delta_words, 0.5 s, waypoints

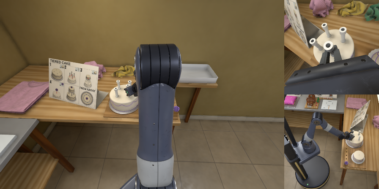R -88 522 635, -49 61 63, 79 0 62, 15. Base. Camera 693, 0 66 75, 100 0 0

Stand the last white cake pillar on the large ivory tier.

R down 29 away 1 tipaway 0 close 7 B500500500
